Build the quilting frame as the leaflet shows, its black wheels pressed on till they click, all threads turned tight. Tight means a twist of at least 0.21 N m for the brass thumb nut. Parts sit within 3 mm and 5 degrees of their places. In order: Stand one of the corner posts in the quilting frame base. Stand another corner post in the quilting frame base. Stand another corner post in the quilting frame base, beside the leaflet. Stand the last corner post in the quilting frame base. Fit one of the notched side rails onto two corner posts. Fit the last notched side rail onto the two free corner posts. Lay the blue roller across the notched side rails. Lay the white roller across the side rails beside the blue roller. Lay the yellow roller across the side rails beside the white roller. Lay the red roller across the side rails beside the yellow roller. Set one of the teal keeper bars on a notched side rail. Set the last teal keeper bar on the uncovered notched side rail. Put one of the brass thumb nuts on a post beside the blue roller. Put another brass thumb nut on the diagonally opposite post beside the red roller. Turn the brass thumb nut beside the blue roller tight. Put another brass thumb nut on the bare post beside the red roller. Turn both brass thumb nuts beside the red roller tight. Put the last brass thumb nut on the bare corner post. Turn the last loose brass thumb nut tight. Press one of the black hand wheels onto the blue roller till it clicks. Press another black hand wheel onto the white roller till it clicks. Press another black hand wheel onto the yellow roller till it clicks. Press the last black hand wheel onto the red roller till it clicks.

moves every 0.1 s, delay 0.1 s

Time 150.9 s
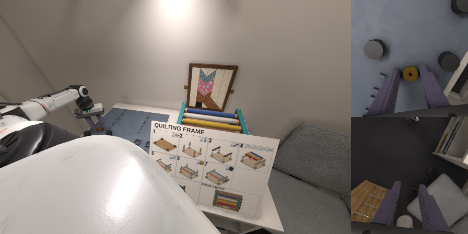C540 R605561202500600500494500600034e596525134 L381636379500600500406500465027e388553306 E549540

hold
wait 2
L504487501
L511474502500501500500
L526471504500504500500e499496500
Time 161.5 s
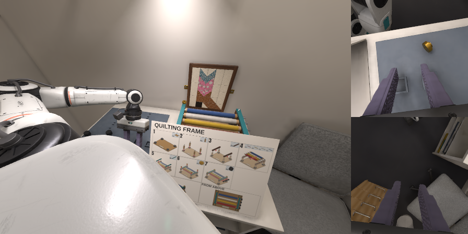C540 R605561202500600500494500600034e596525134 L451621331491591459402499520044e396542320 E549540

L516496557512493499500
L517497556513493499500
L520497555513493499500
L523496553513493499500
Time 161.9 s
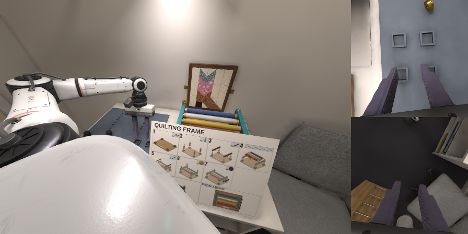C540 R605561202500600500494500600034e596525134 L458619355496597475400498510044e403541328 E549540

L527494552513493499500
L530495546513493499500
L533497537511493499500
L527504526509495499500
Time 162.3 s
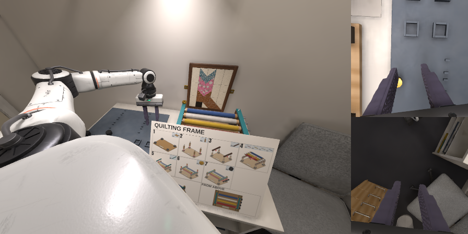C540 R605561202500600500494500600034e596525134 L470617376499600492400499499044e414539336 E549540

L516514515506497499500
L507515506503499499500
L502508502
L500502500501500500500
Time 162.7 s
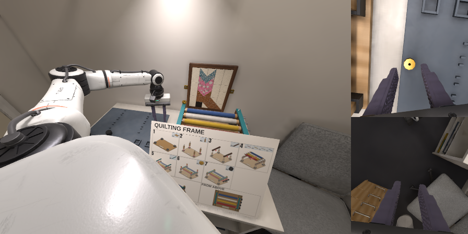C540 R605561202500600500494500600034e596525134 L477621382500600499400500495044e417540338 E549540

hold
hold
L500510500e501498502
L500521500e503500502
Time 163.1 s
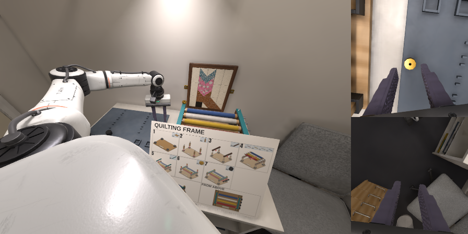C540 R605561202500600500494500600034e596525134 L477622382500600500400500495044e417540338 E549540

L500525500e505502504
L500524500e504502504
L500519500
L500516500500500500460
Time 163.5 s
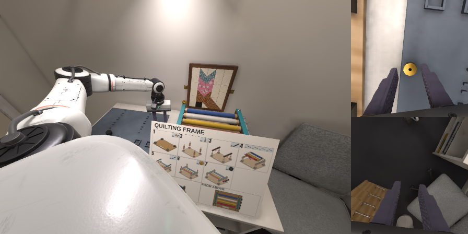C540 R605561202500600500494500600034e596525134 L477632382500600500400500495044e420540340 E549540

L500510500500500500460
L500504500500500500460
L500501500500500500469
hold
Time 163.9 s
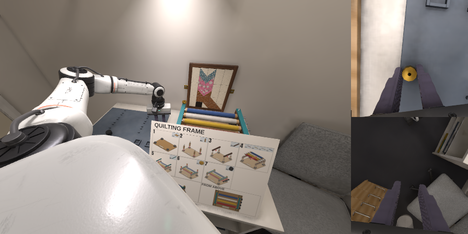C540 R605560202500600501494499600034e596525134 L477636382500600500400500494026e421541340 E549540

hold
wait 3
L500484500
L500466500
L500453500
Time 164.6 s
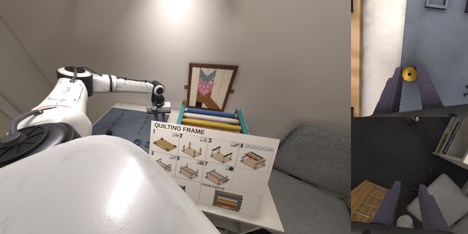C540 R605560202500600500494500600034e596525134 L477629382500600500400500495026e419540339 E549540

L500447500
L500445500500501500500
L501446500
L506452497
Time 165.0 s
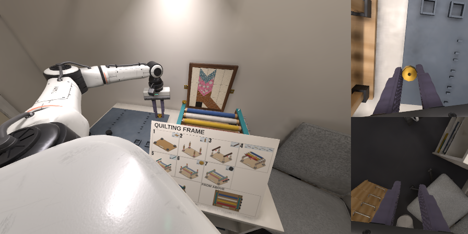C540 R605560202500600500494500600034e596525134 L477605382501600500400501495026e416537337 E549540

L513460494500501501500
L528474487500503501500
L541486480499504500500e523489511
L548494476499503500500e528487512
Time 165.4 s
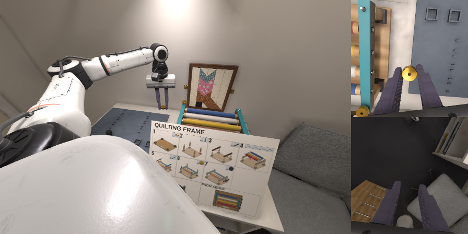C540 R605560202500600500494500600034e596525134 L488593376500600500400500499026e422534341 E549540

L550497475500503500500
L550499475500504499500
L550500476500504499500
L549499476500503499500
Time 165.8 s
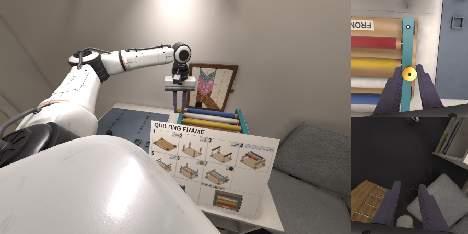C540 R605560202500600500494500600034e596525134 L509592366500600500400500504026e437530346 E549540

L550499476500503499500
L550499476500504499500e544492504
L549499475500504500500e545491501
L549498476500504500500e546493498
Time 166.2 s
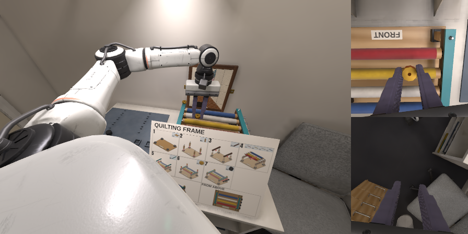C540 R605560202500600500494500600034e596525134 L531592355499600500400499509026e457527347 E549540

L550499476500503499500e547495495
L550499476500503499500e547497492
L549499476500504499500e547498489
L549499475500504499500e548499485
